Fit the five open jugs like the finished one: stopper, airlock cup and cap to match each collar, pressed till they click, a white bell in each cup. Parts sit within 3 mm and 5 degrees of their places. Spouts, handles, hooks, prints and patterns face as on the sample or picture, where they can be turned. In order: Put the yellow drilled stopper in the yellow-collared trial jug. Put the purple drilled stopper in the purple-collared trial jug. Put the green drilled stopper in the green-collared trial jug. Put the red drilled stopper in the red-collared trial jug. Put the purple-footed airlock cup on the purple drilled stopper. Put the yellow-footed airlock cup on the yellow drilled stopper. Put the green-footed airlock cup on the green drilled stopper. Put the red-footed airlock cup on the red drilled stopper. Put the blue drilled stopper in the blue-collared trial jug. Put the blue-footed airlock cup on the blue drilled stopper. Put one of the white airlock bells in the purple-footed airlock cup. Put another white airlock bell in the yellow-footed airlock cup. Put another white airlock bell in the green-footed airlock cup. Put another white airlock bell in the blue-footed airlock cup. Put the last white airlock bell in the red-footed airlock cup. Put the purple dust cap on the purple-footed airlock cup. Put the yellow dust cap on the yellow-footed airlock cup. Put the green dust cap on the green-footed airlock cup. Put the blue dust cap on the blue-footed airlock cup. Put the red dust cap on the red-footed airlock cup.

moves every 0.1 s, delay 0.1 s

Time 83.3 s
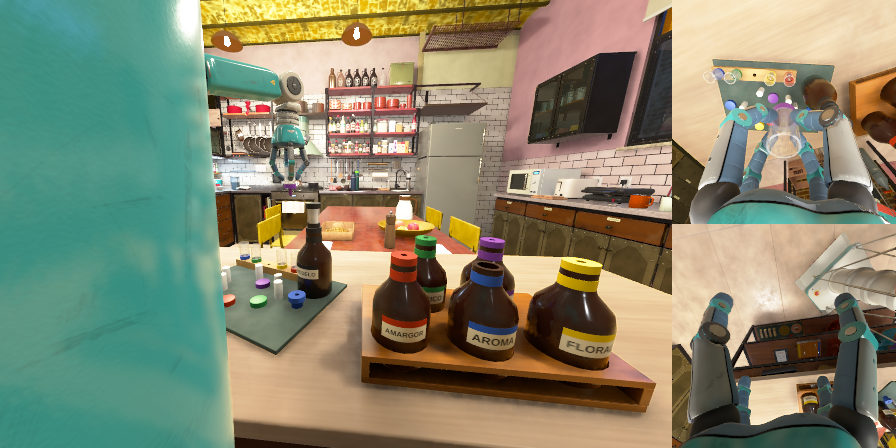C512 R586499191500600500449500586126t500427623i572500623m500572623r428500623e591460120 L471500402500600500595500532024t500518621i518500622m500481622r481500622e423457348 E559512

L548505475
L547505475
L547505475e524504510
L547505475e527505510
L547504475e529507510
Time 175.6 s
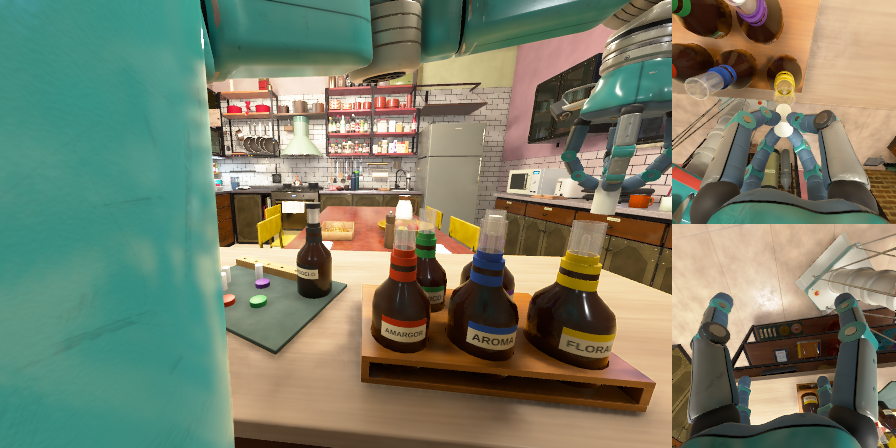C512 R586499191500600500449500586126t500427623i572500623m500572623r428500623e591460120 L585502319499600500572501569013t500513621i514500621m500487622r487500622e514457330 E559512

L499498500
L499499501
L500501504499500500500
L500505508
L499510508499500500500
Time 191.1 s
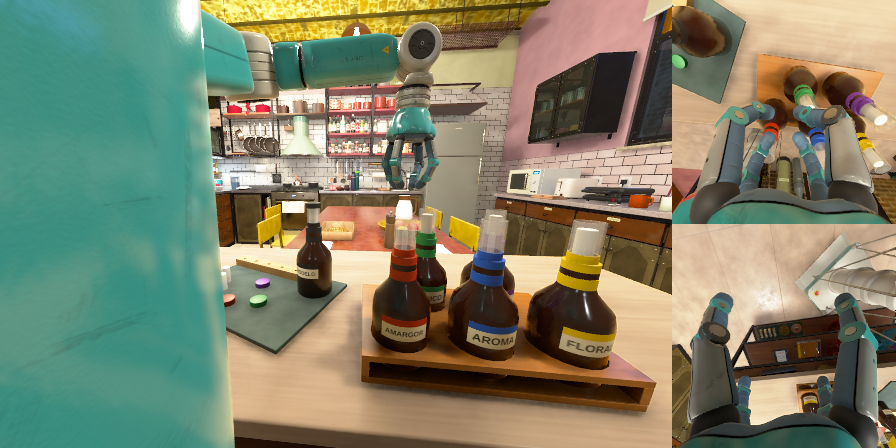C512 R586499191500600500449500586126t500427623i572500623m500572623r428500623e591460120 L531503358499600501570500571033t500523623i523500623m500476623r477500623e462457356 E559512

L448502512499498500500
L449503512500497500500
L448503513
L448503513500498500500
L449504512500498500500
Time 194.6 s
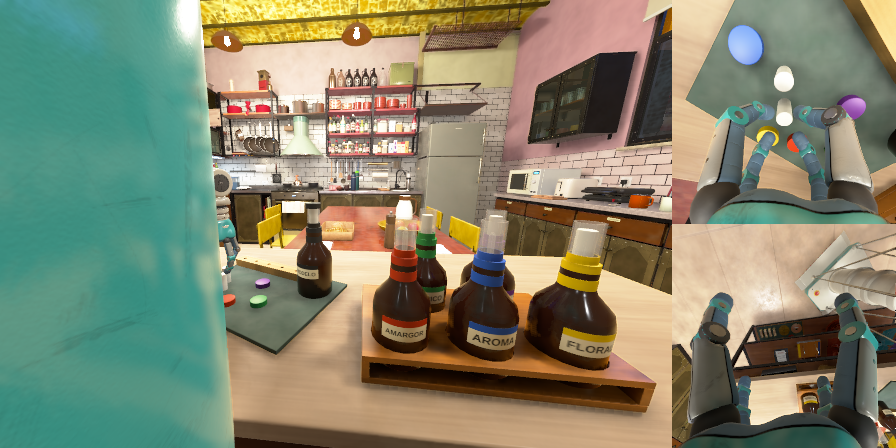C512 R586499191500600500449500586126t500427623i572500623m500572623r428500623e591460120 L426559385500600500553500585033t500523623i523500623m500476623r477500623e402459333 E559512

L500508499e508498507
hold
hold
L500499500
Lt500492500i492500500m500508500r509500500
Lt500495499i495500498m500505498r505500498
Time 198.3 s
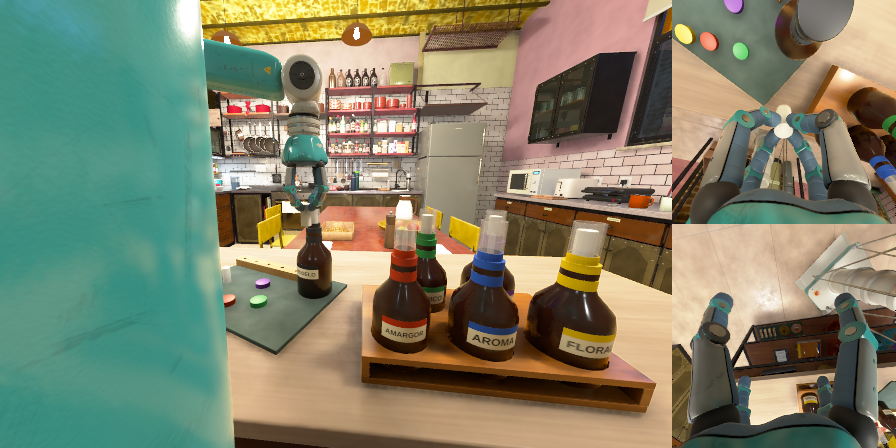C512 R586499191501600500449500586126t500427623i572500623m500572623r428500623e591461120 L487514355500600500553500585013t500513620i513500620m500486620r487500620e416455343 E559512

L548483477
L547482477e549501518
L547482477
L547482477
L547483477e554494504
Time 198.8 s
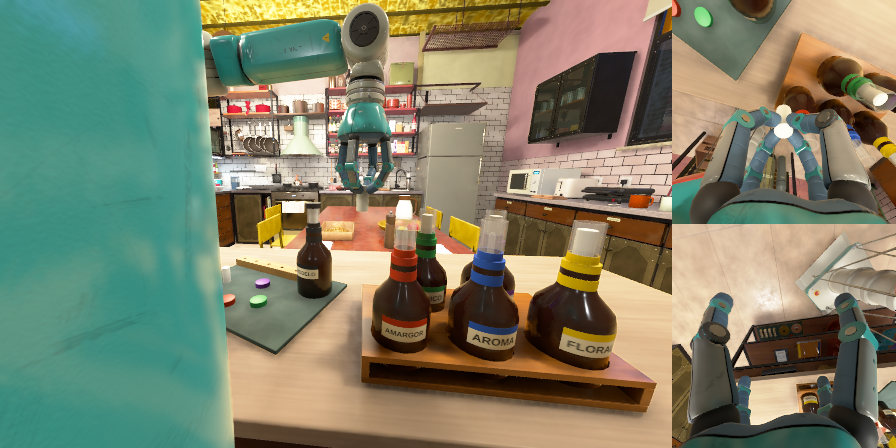C512 R586499191501600500449500586126t500427623i572500623m500572623r428500623e591460120 L513504343500600500553500585013t500513620i513500620m500486620r487500620e442456354 E559512

L547483478
L547483477
L548483477i466499472r533499473
L548487477
L546493477
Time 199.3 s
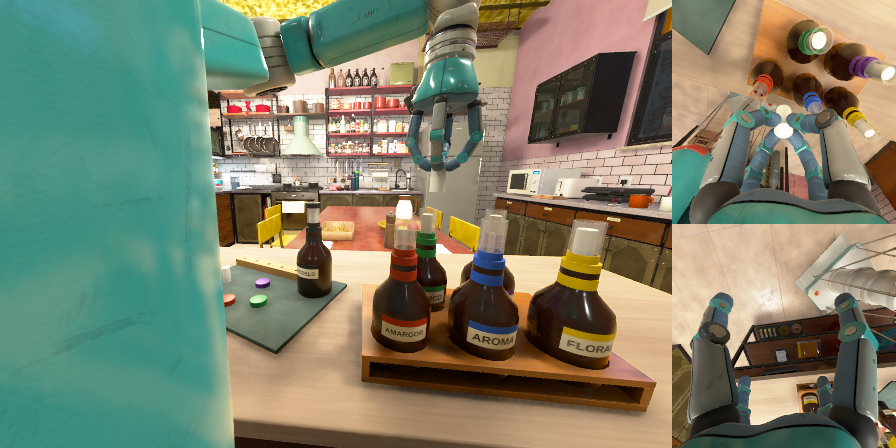C512 R586499191501600500449500586126t500427623i572500623m500572623r428500623e591460120 L539496331500600500553500585013t500513620i513500620m500486620r487500620e471453353 E559512

L535505482i466499472r533499473
L523516489t500475480i466499471m500536465r533499472
L510520495i466499471r533499472
L502516498i466499472r533499473
L499508499i466499472r533499473
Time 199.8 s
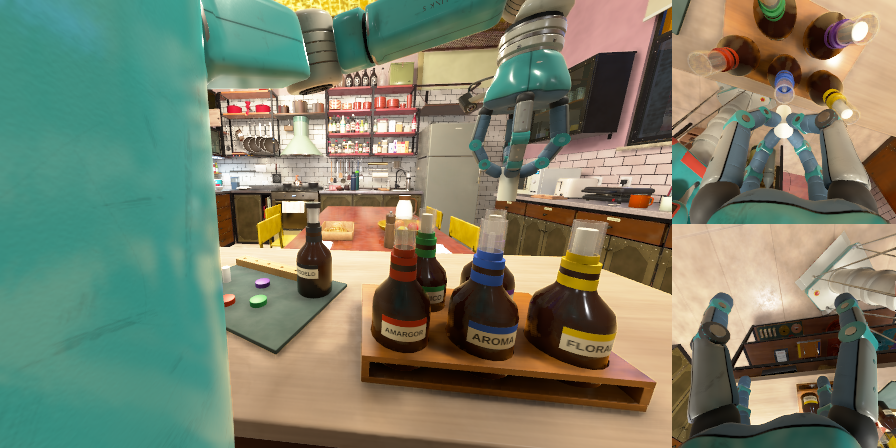C512 R586499191500600500449500586126t500427623i572500623m500572623r428500623e591460120 L556500323500600500553500585013t500512620i513500620m500486620r487500620e489455348 E559512

Li466499472r533499473
L499499500i466499472r533499473
Li466499472r533498473
L499499500i466498471r533498473
L498501504501500500500i466498471r533498473
L498505507501500501500i466498471r533498473
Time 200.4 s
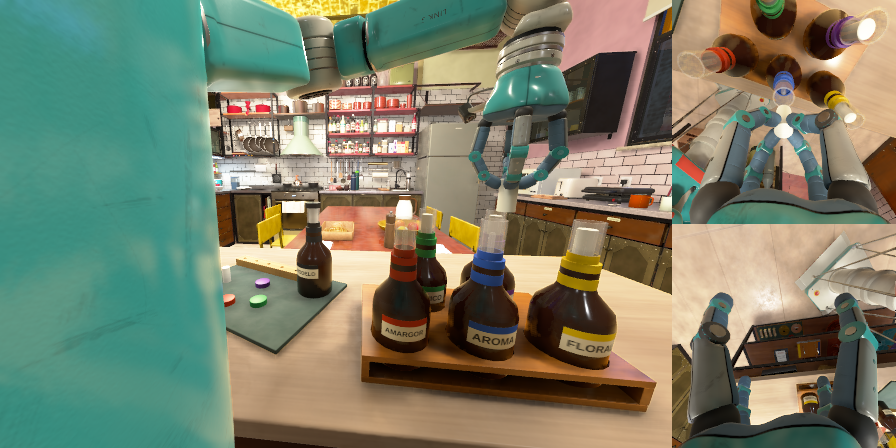C512 R586499191500600500449500586126t500427623i572500623m500572623r428500623e591460120 L556502323500600500553500585013t500512620i513500620m500486620r487500620e489457349 E559512

L498510507501500501500i467498471r533498473
L498515506i467498472m499536464r533498473
L498516504i467498472r533498473
L498515501i467498472r533498474
L499510499i467498472m499536464r533498474
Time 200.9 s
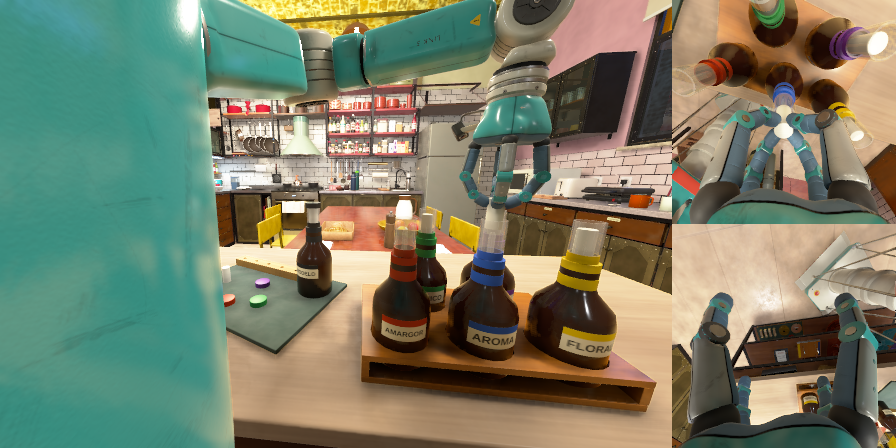C512 R586499191500600500449500586126t500427623i572500623m500572623r428500623e591460120 L555510326499600501553499585013t500513620i513500620m500486620r487500620e488460350 E559512

L499506499i467498472m499536464r533498474
Li467498472m499536464r533498473
Lt500480486i473498481m499530475r527498482
Lt500493496i490499495m500512493r510499495
Lt500501500i501500500m500499500r499500500
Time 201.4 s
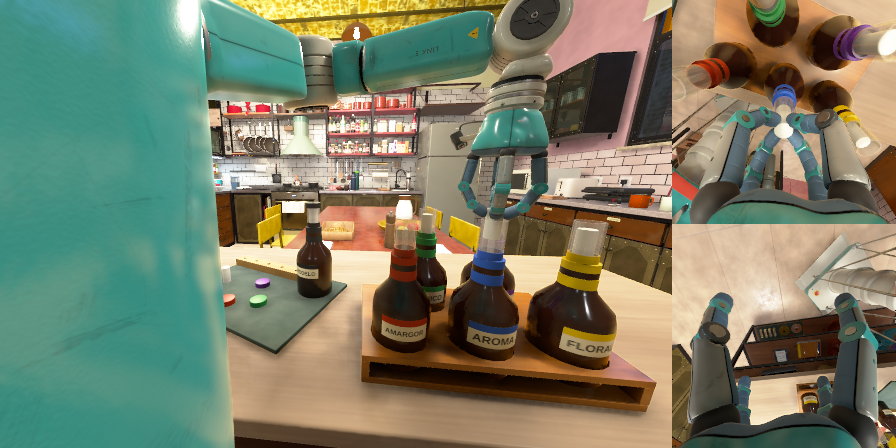C512 R586499191500600500449500586126t500427623i572500623m500572623r428500623e591460120 L555512326499600501553499585013t500513620i513500620m500486620r487500621e488461350 E559512

Lt500502500i502500500m500498500r498500500
Lt500503500i502500500m500498500r497500500
hold
Li501500500m500499500
L500499500
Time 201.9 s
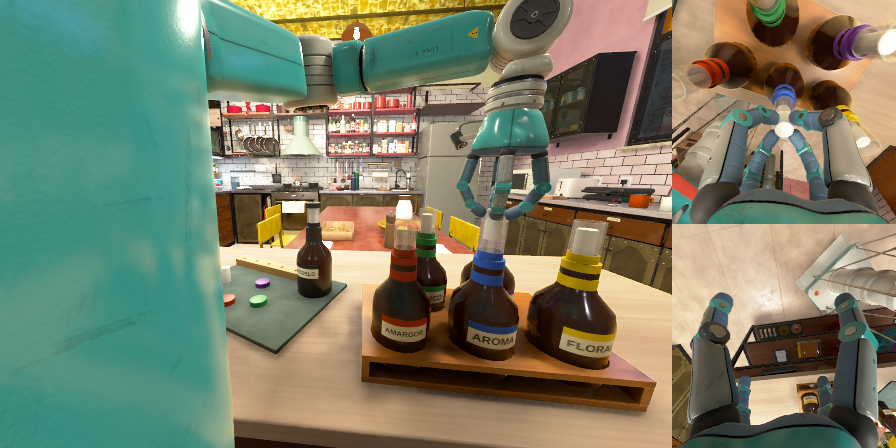C512 R586499191500600500449500586126t500427623i572500623m500572623r428500623e591460120 L555512326499600501553499585020t500517620i516500621m500483620r483500621e488461350 E559512

Lt500503501i503500501m500497501r497500501
Lt500504502i505500502m500496502r495500502
Lt500505502i505500502m500495502
Li504500502m500496502r496500501
Lt500503501i503500501
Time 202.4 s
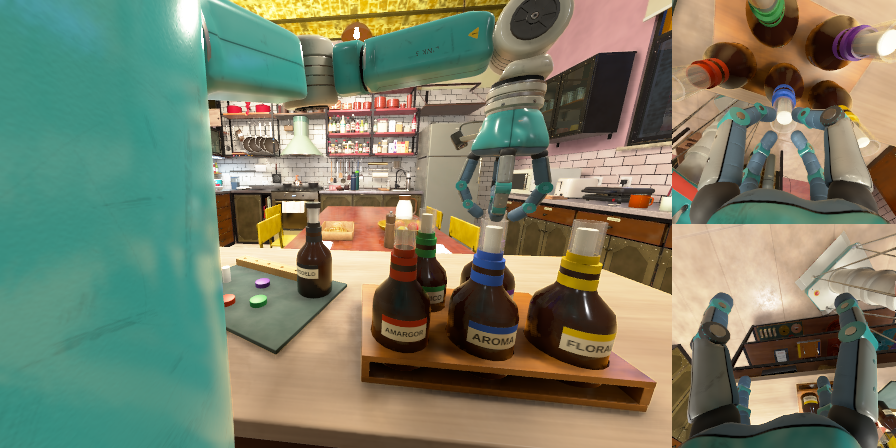C512 R586499191500600500449500586126t500427623i572500623m500572623r428500623e591460120 L555512326499600501553499585029t500521622i521500622m500479622r479500623e488461350 E559512

L499497499m500498501
L497490500
L493483503
L482483509r499500500e480489505
L470487515
L459492520
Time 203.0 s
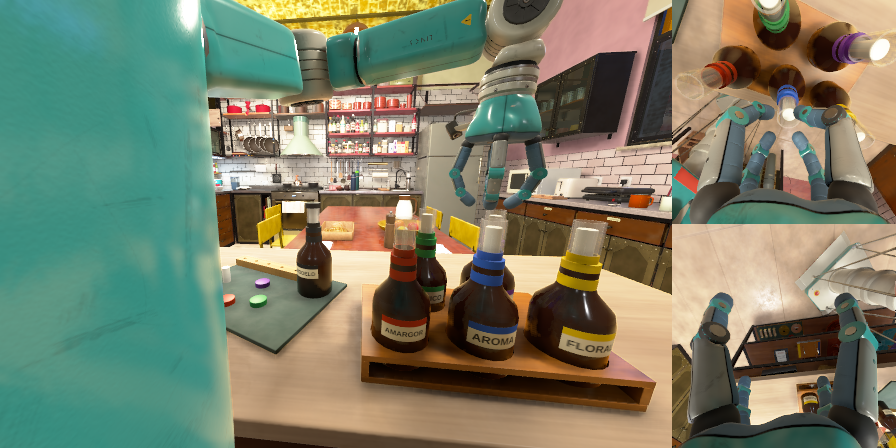C512 R586499191500600500449500586126t500427623i572500623m500572623r428500623e591460120 L552508328499600502553499585033t500523623i523500623m500477623r477500623e484458351 E559512

L454497524
L453499525
L452501524
L452501523
L452501524499500500500
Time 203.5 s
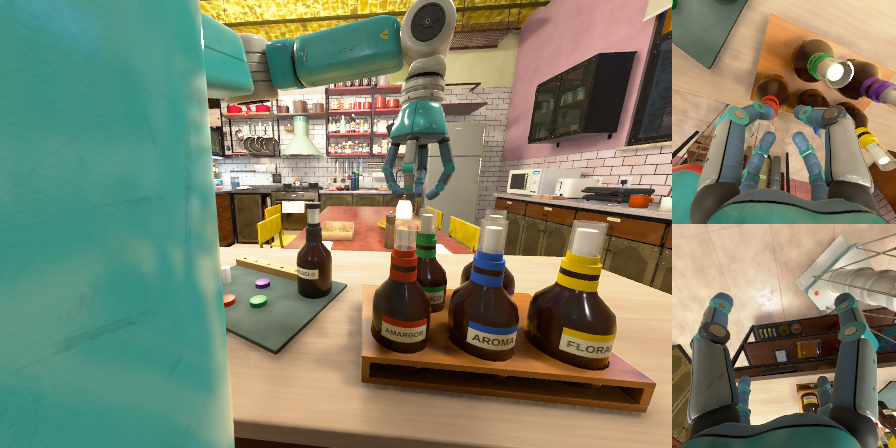C512 R586499191500600500449500586126t500427623i572500623m500572623r428500623e591460120 L528507341499600502553499585033t500523623i523500623m500477623r476500623e458457356 E559512

L453501525
L453501524
L453501524
L452501524
L452502525
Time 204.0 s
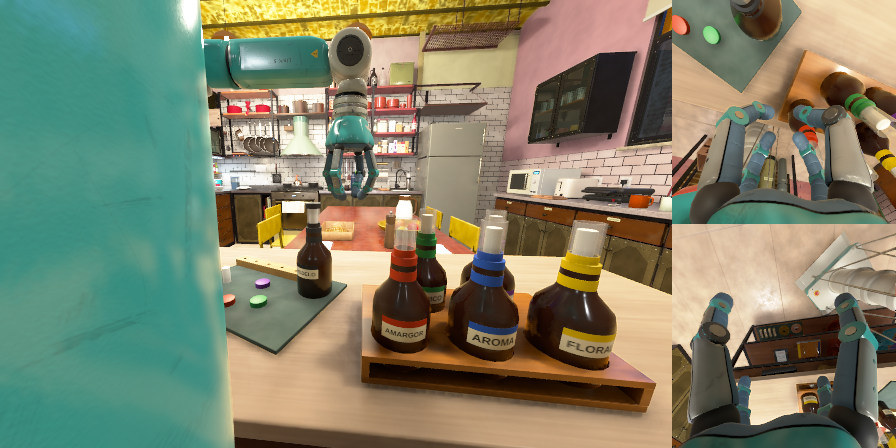C512 R586499191500600500449500586126t500427623i572500623m500572623r428500623e591461120 L503508354500600501553500585033t500523623i523500623m500477623r476500623e431456351 E559512

L453502525
L453501525
L453501524e469498477
L452501524e473500478
L452501525e477499479
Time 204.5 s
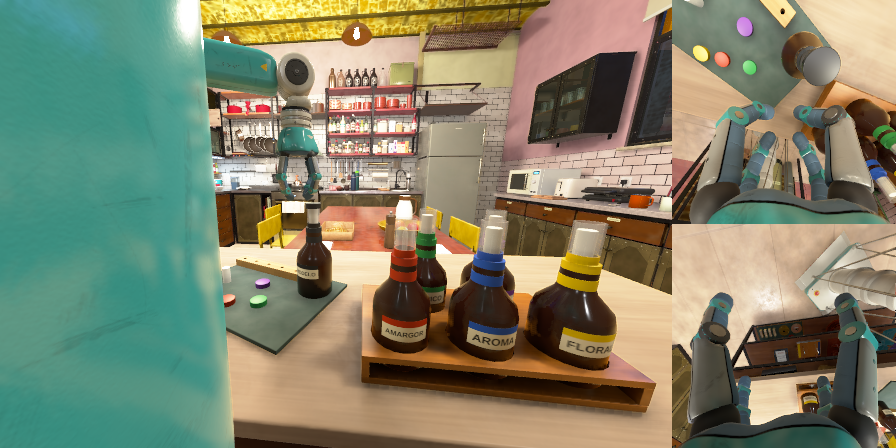C512 R586499191500600500449500586126t500427623i572500623m500572623r428500623e591460120 L477509367500600500553500585033t500523623i523500623m500477623r476500623e411454339 E559512

L452501525e481498481
L453501525e484500484
L453501524
L453502524
L452503524
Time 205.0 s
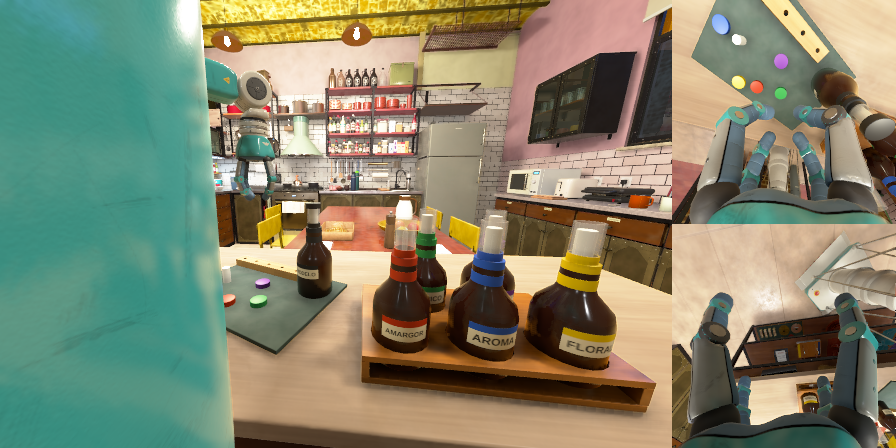C512 R586499191500600500449500586126t500427623i572500623m500572623r428500623e591460120 L452511381500600500553500585033t500523623i523500623m500477623r476500623e401454330 E559512

L453506524
L456515522
L462526520
L472537514e502507506
L483545509
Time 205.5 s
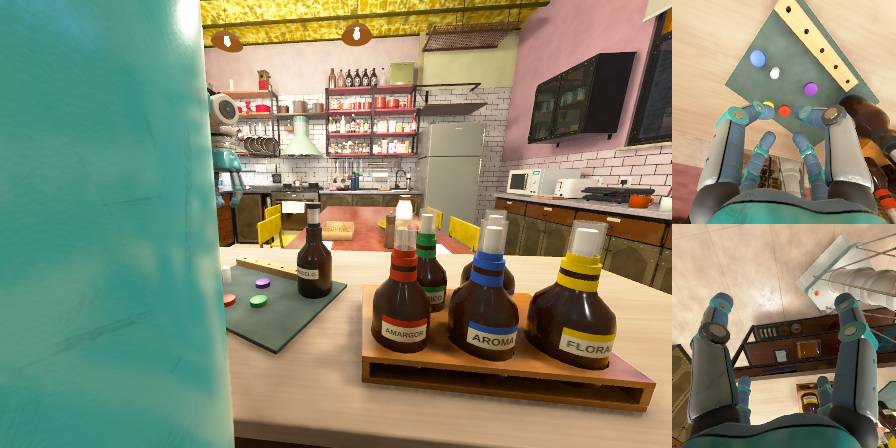C512 R586499191500600500449500586126t500427623i572500623m500572623r428500623e591460120 L428518393500600500553500585033t500523623i523500623m500477623r476500623e400454328 E559512

L492550504
L496550501
L499543499
L500535499
L500525500
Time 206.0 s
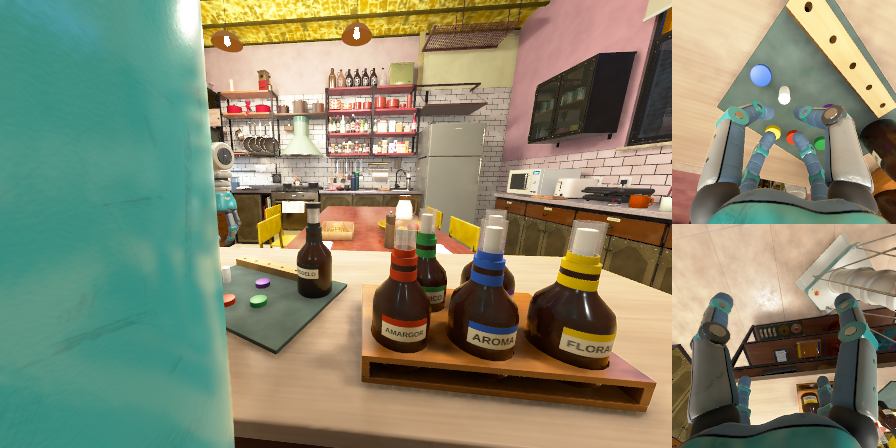C512 R586499191500600500449500586126t500427623i572500623m500572623r428500623e591460120 L424544396500600500553500585033t500523623i523500623m500477623r476500623e404457334 E559512

L500517500
L500508499
hold
hold
hold
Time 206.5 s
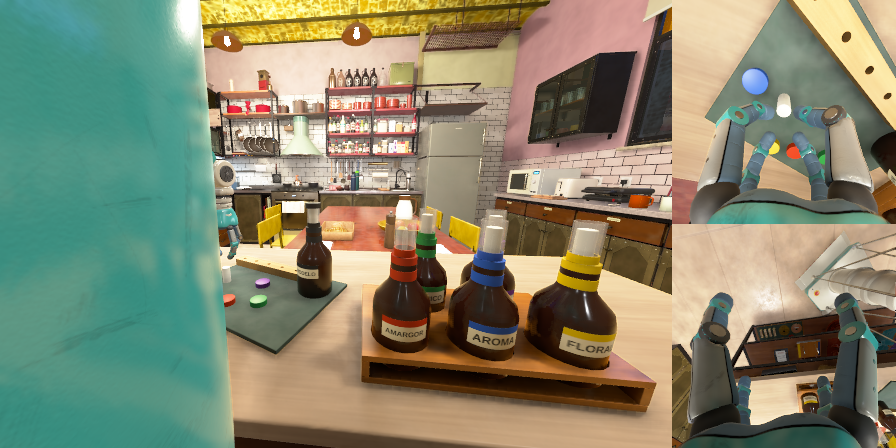C512 R586499191500600500449500586126t500427623i572500623m500572623r428500623e591460120 L424552396500600500553500585033t500523623i523500623m500477623r476500623e408458338 E559512

L499506500
L499514500
L500518500
L500518500
L500514499
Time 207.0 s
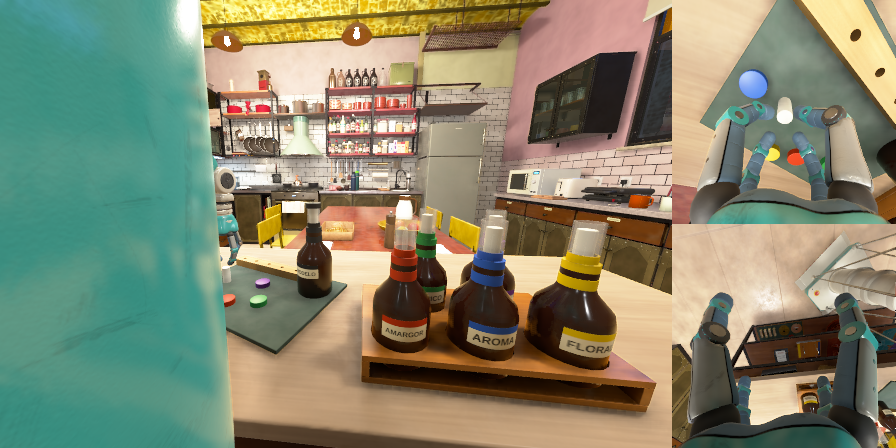C512 R586499191500600500449500586126t500427623i572500623m500572623r428500623e591460120 L424557396500600500553500585033t500523623i523500623m500477623r476500623e410459340 E559512

L499508499
L499503500
L500500500
hold
Lt500496500i496500500m500504500r503500500
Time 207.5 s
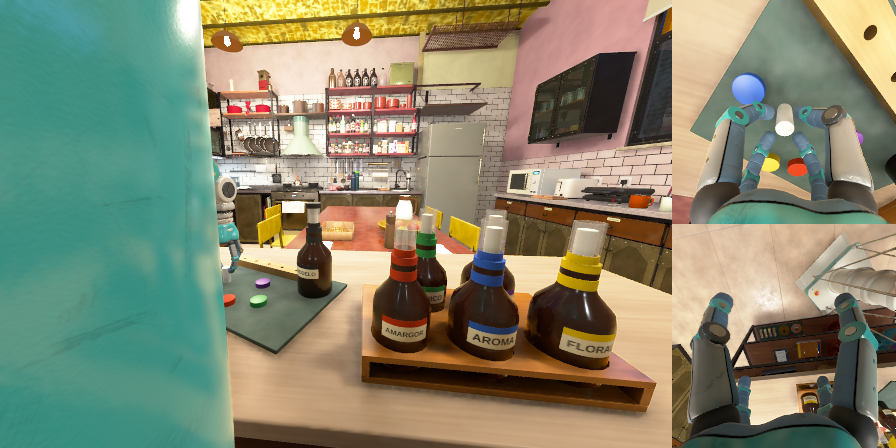C512 R586499191500600500449500586126t500427623i572500623m500572623r428500623e591460120 L424562396500600500553500585033t500523623i523500623m500477623r476500623e413460343 E559512

Lt500489500i489500500m500511500r511500500
Lr511500500
Lt500492496i487500494m500513494r513500495
Lt500499500i497500500m500502500r503500500
Lt500489494i485500492m500517491r515500492
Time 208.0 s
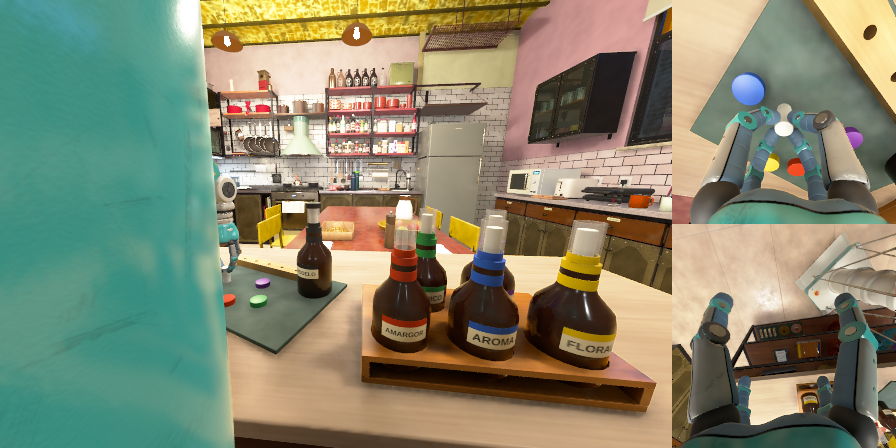C512 R586499191500600500449500586126t500427623i572500623m500572623r428500623e591460120 L424562396500600500553500585016t500515622i514500623m500485623r485500623e413460343 E559512

Lt500477486i470500479m500531478r530500479
Lt500468475i459500460m500542459r541500460
Lr540500461
Lm500541460
Li461500462r539500463
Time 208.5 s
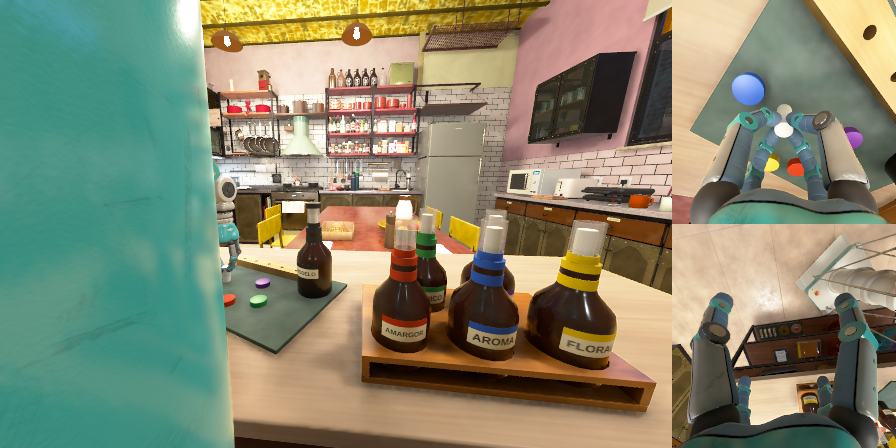C512 R586499191500600500449500586126t500427623i572500623m500572623r428500623e591460120 L424562396500600500553500585013t500512622i513500622m500486622r486500622e413460343 E559512

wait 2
L500492499
L502484498
L510478493
L519474487
L529472480
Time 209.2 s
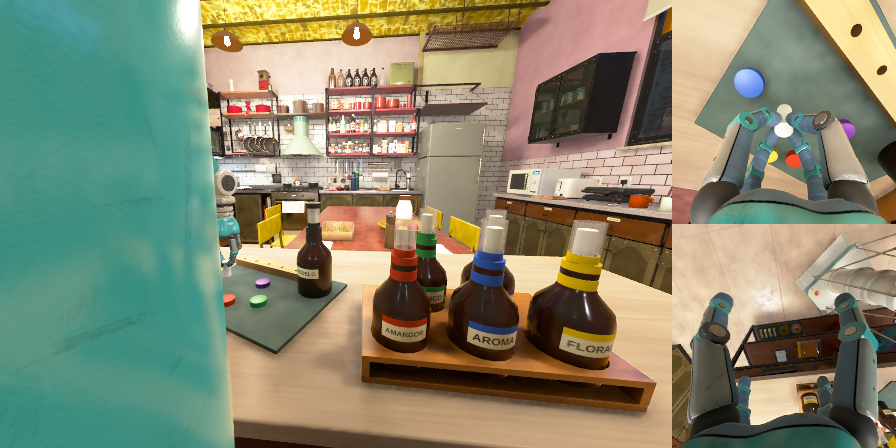C512 R586499191500600500449500586126t500427623i572500623m500572623r428500623e591460120 L426557394500600500553500585013t500512622i513500622m500486622r486500622e409459340 E559512

L537471475
L541473473
L542474472
L543475472
L542475472499500499500
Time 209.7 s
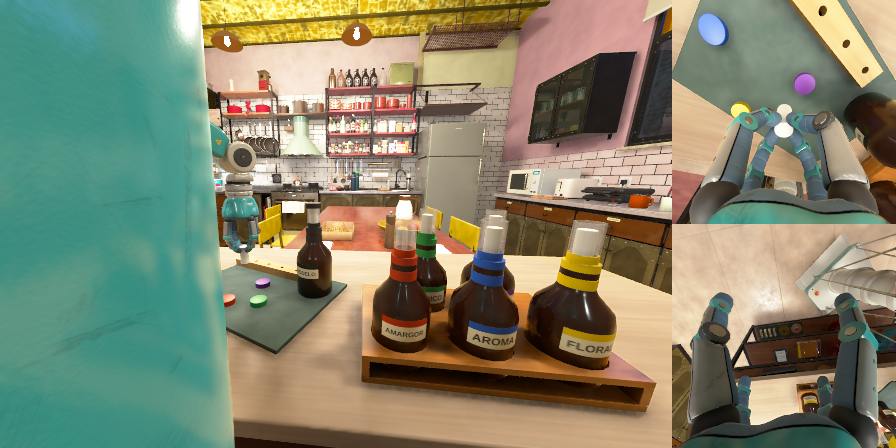C512 R586499191500600500449500586126t500427623i572500623m500572623r428500623e591460120 L445542381499600500553500585013t500512622i513500622m500486622r486500622e404454333 E559512

L542475472
L542475472
L543475472
L543475472
L542475472
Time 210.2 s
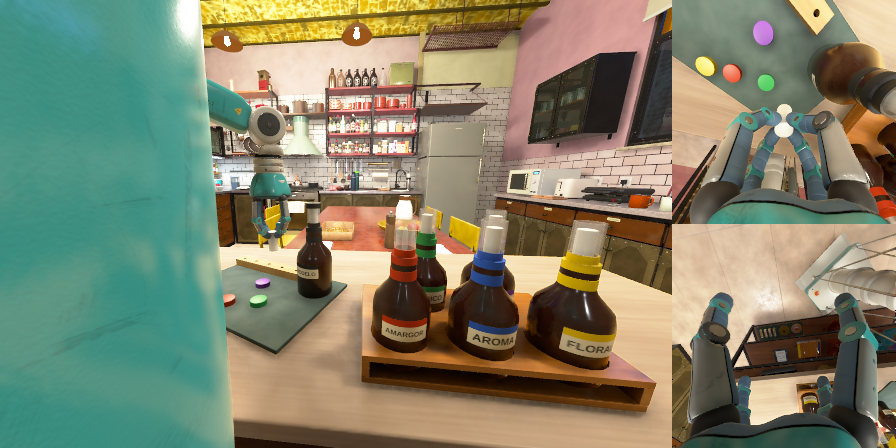C512 R586499191501600500449500586126t500427623i572500623m500572623r428500623e591460120 L468529366500600500553500585013t500512622i513500622m500486622r486500622e406453335 E559512

L542475472
L542475471
L542475472
L542474472
L542474472
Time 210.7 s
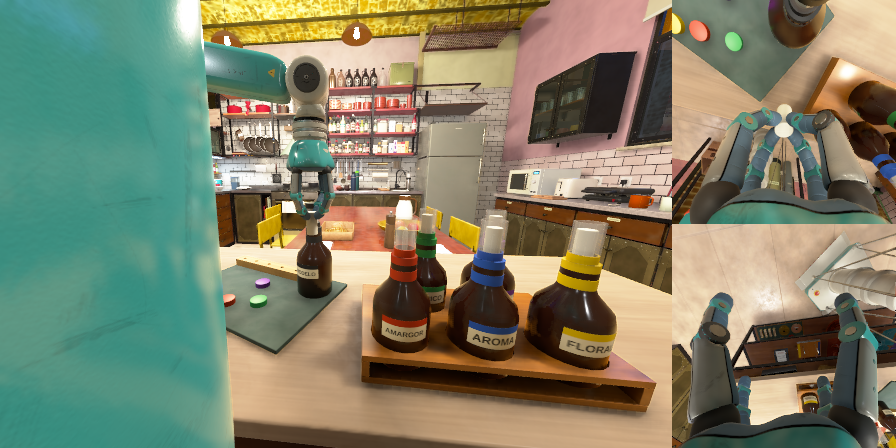C512 R586499191501600500449500586126t500427623i572500623m500572623r428500623e591460120 L490516351500600501553500585013t500512622i513500622m500486622r486500622e419455345 E559512

L541475472e544498518
L542475471e548495515
L542475471
L541478472
L536486475
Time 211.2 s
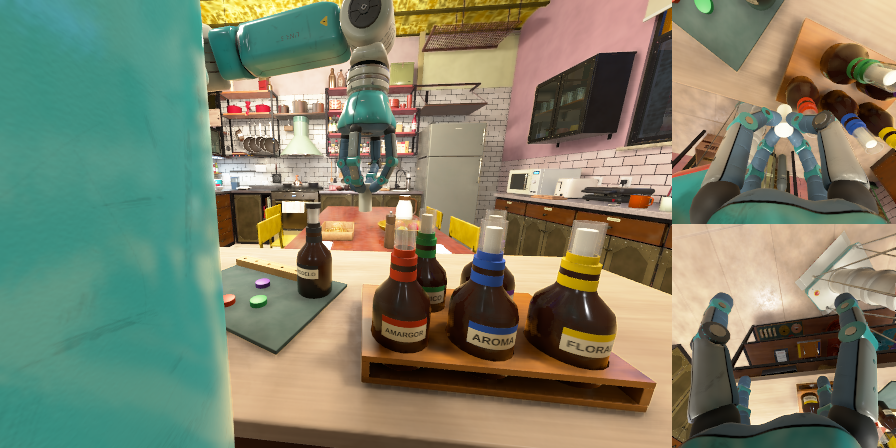C512 R586499191501600500449500586126t500427623i572500623m500572623r428500623e591460120 L513503336500600501553500585013t500512622i513500622m500486622r486500622e443454354 E559512

L529495480
L517504488
L506510495
L500509499
hold
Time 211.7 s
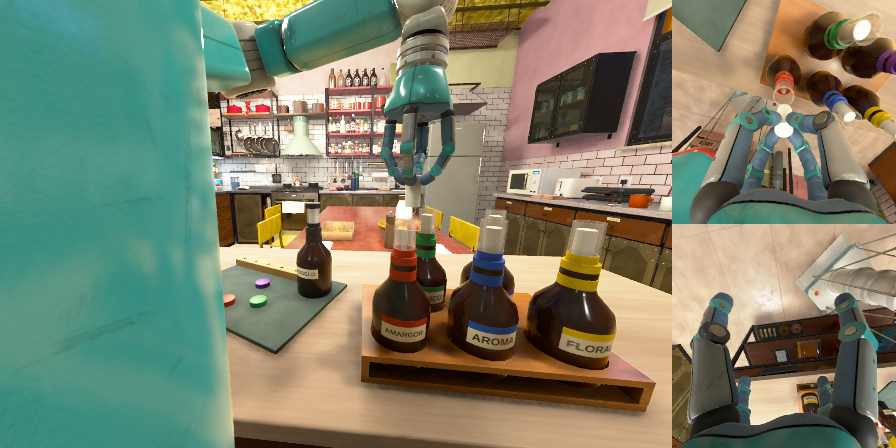C512 R586499191500600500449500586126t500427623i572500623m500572623r428500623e591460120 L526502327500600501553500585013t500512622i513500622m500486622r486500622e459454355 E559512

hold
L499498500
hold
hold
L498501504499500501500
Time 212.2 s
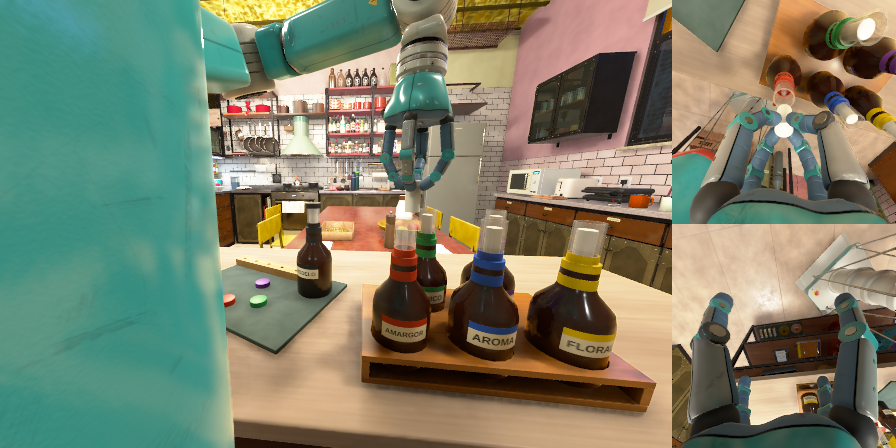C512 R586499191500600500449500586126t500427623i572500623m500572623r428500623e591460120 L526503327500600500553500585013t500512622i513500622m500486622r486500622e459455355 E559512

L498504508499500502500
L498510508
L498515506
L498516503
L499515500
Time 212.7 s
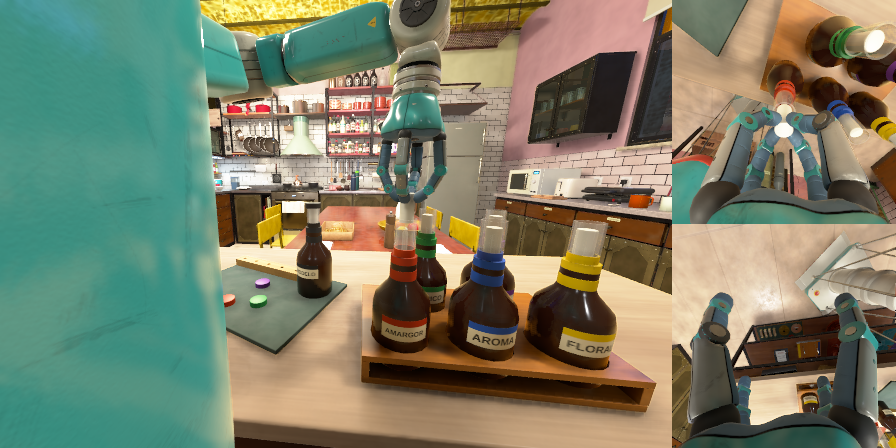C512 R586499191500600500449500586126t500427623i572500623m500572623r428500623e591460120 L525508330498600499553502585013t500512622i513500622m500486622r486500622e458457356 E559512

L499511499
L499506499
L499502500
Lt500476483i467500474m500534473r533500475
Lt500491495i487500493m500514493r513500493
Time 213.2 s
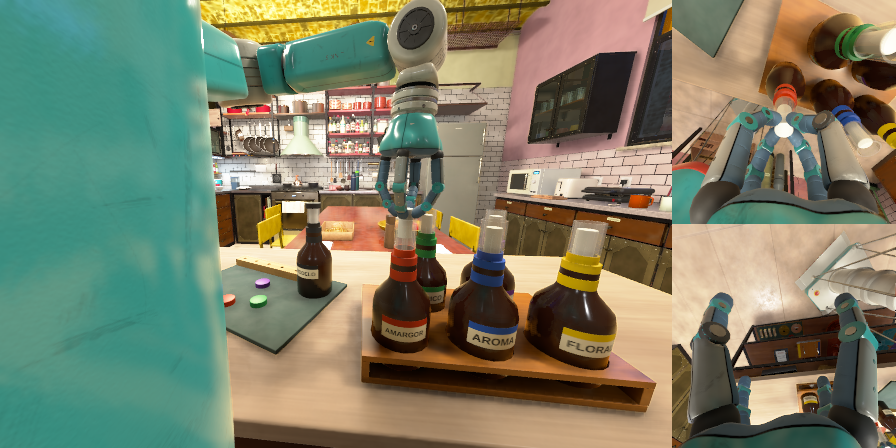C512 R586499191500600500449500586126t500427623i572500623m500572623r428500623e591460120 L525513330498600499553501585013t500512622i513500622m500486622r486500622e458459356 E559512

Lt500501500i501500500m500499500r499500500
Lt500502500i502500500m500498500r498500500
Lt500503500i503500500m500497500r497500500
Lt500503499i503500499m500497499r497500499
Lt500508500i508500500m500493500r493500500
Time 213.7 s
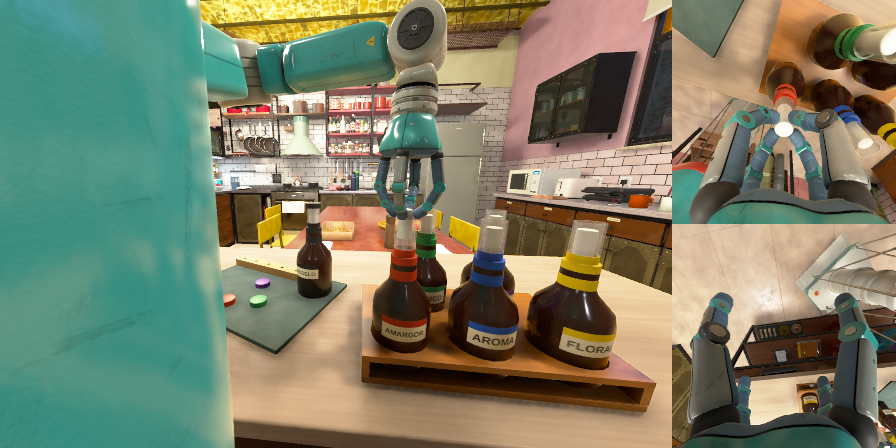C512 R586499191500600500449500586126t500427623i572500623m500572623r428500623e591460120 L525513330498600499553501585020t500516622i516500623m500483623r483500623e458459356 E559512

hold
Lt500505501
Lr498500501
hold
hold
L498490501500501500500t500509500i509500500m500491500r491500500
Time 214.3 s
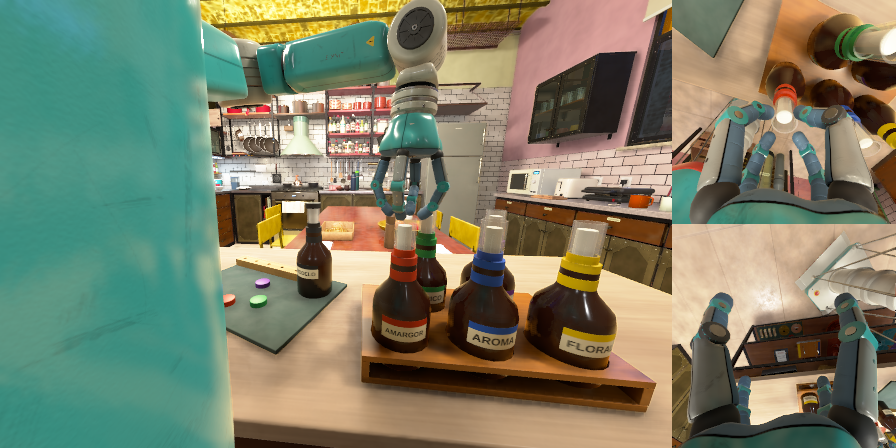C512 R586499191500600500449500586126t500427623i572500623m500572623r428500623e591460120 L525513330498600499553501585033t500523623i523500623m500477623r477500623e458459356 E559512

L494482504500502500500
L484482512500503500500
L472488520500503500500
L463494528500504499500
L459498532500504500500
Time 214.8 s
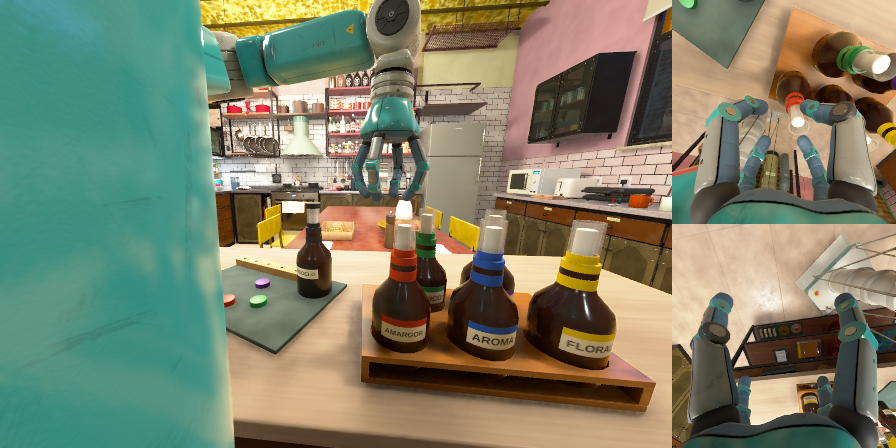C512 R586499191500600500449500586126t500427623i572500623m500572623r428500623e591460120 L516506337498600500557501582050t500532623i532500623m500468623r468500623e450457355 E559512

L457501533500504500500
L457502533500504500500
L457502533500504500500
L457502533501504500500
L457502533501504500500
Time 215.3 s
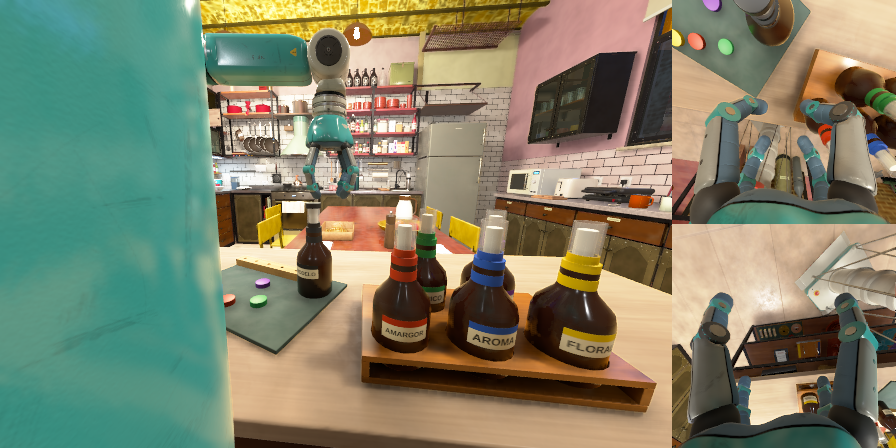C512 R586499191500600500449500586126t500427623i572500623m500572623r428500623e591460120 L494507355499600499563501578051t500532623i532500623m500468623r468500623e425456348 E559512

L457502533500504500500
L457502534500504500500e475499482
L457502534501504500500
L457502533501504500500
L458505532500504500500
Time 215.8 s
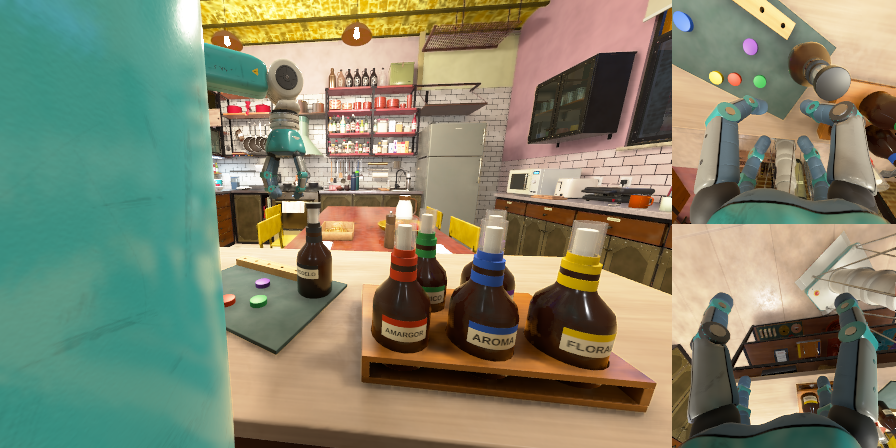C512 R586499191500600500449500586126t500427623i572500623m500572623r428500623e591460120 L471509373499600500568501573051t500532623i532500623m500468623r468500623e410454338 E559512

L460513531500504500500
L463522529501504500500
L471533522501504500500
L480543514501504500500e502506505
L489549507500504500500
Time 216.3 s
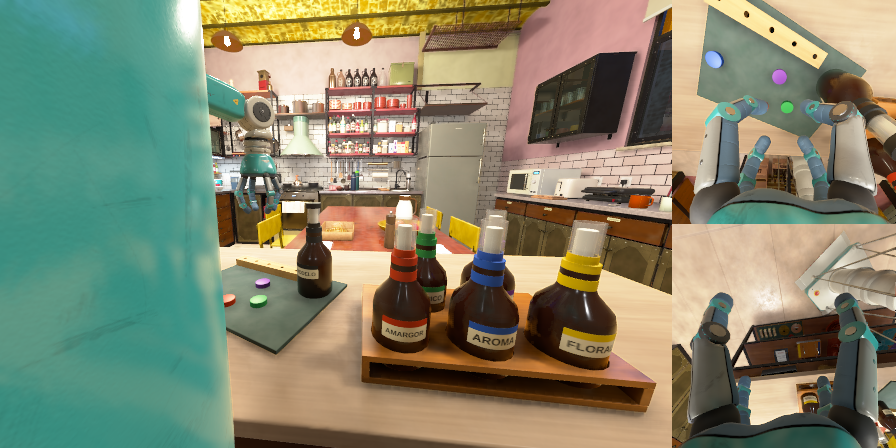C512 R586499191500600500449500586126t500427623i572500623m500572623r428500623e591460120 L452522388500600499573501568051t500532623i532500623m500468623r468500623e406453334 E559512

L496551503501505500500
L499553500501504500500
L500552499500504500500
L499544499500503500500
L499536499501503500500
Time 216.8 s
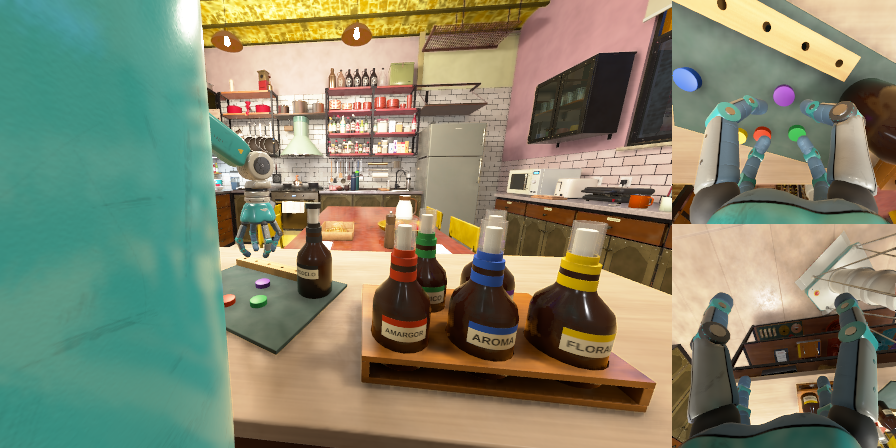C512 R586499191500600500449500586126t500427623i572500623m500572623r428500623e591460120 L451550389500600499578501562051t500532623i532500623m500468623r468500623e412457341 E559512

L500526499
L500516500500501500500
L500507500
hold
hold
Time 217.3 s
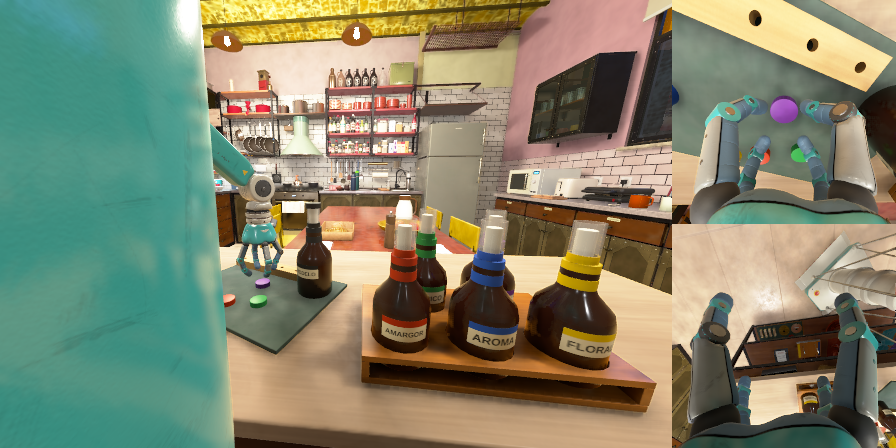C512 R586499191500600500449500586126t500427623i572500623m500572623r428500623e591460120 L451561389500600500580500560051t500532623i532500623m500468623r468500623e417460346 E559512

hold
L499506500
L499513500
L500516499
L500516500
L500512500
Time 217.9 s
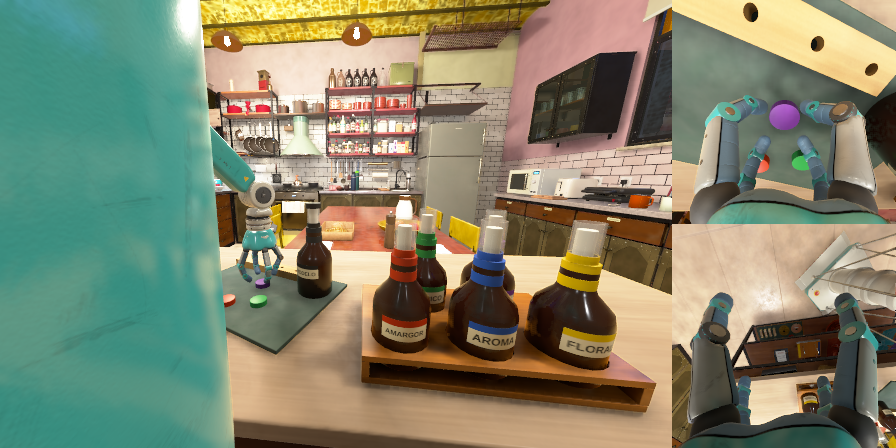C512 R586499191500600500449500586126t500427623i572500623m500572623r428500623e591460120 L451566389500600500580500560051t500532623i532500623m500468623r468500623e419462347 E559512

L499507499
L499503499
hold
hold
Lt500496500i496500500m500504500r504500500
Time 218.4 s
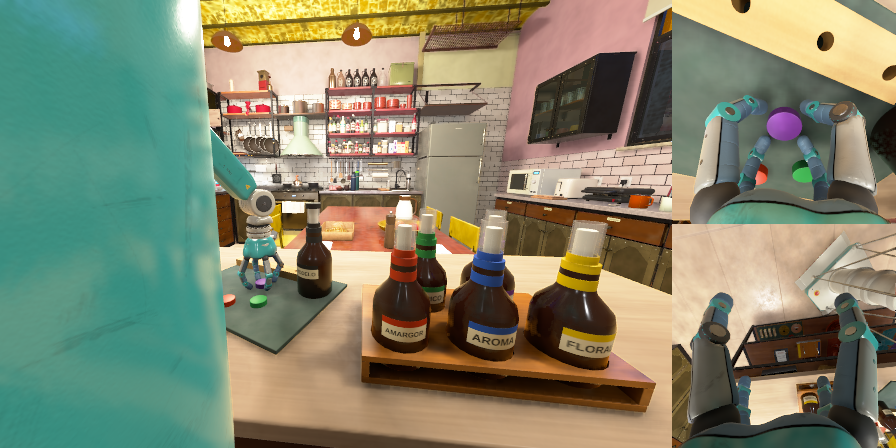C512 R586499191500600500449500586126t500427623i572500623m500572623r428500623e591460120 L451570389500600500580500560051t500532623i532500623m500468623r468500623e421464349 E559512

Lt500488500i488500500m500512500r512500500
Lm500512500
Lt500497499i495500499m500505499r505500499
Lt500487494i480500491m500521490r520500491
Lt500475484i465500476m500536475r535500476
Lt500468478i458500466m500543465r542500466
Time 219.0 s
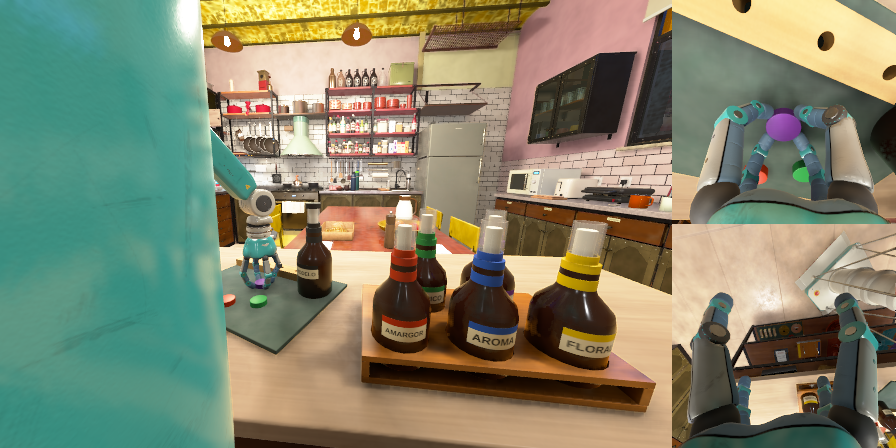C512 R586499191500600500449500586126t500427623i572500623m500572623r428500623e591460120 L451570389500600500580500560034t500523622i524500623m500476623r477500623e421464349 E559512

Lt500470479i459500467m500541467r540500468
Li460500468m500541468
hold
Lt500471481
L500497500
